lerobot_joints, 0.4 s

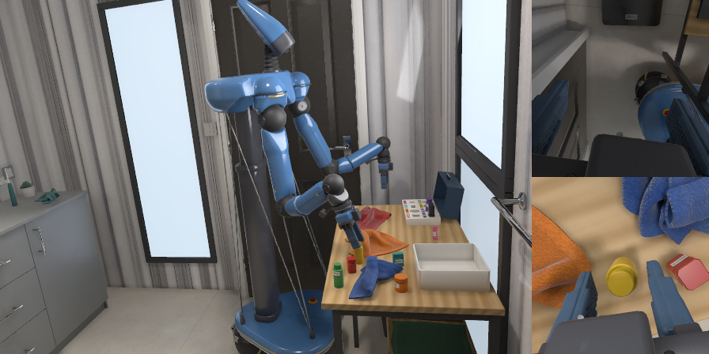R joints 37 2 121 11 -106 -28, 422 -426 82, 33 -3 -94, -9 -100 0, 49. L joints 32 16 96 0 -112 -32, 458 450 36, 0 0 -100, 0 -100 0, 94. Torso joints 649. Base. Camera 625 -1838 712, -34 91 -25, 94 32 -11
{"right_j1.pos": 37.2, "right_j2.pos": 1.8, "right_j3.pos": 121.0, "right_j4.pos": 10.6, "right_j5.pos": -105.7, "right_j6.pos": -27.6, "right_grip.pos": 52, "left_j1.pos": 31.8, "left_j2.pos": 16.1, "left_j3.pos": 95.9, "left_j4.pos": 0.0, "left_j5.pos": -112.0, "left_j6.pos": -31.8, "left_grip.pos": 100, "t1.pos": 648.8, "forward.pos": 0.0, "left.pos": 0.0, "turn_left.pos": 0.0}

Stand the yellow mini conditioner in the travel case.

{"right_j1.pos": 37.2, "right_j2.pos": 0.1, "right_j3.pos": 118.0, "right_j4.pos": 10.4, "right_j5.pos": -100.9, "right_j6.pos": -28.5, "right_grip.pos": 52, "left_j1.pos": 31.8, "left_j2.pos": 16.1, "left_j3.pos": 95.9, "left_j4.pos": 0.0, "left_j5.pos": -112.0, "left_j6.pos": -31.8, "left_grip.pos": 100, "t1.pos": 648.8, "forward.pos": 0.0, "left.pos": 0.0, "turn_left.pos": 0.0}
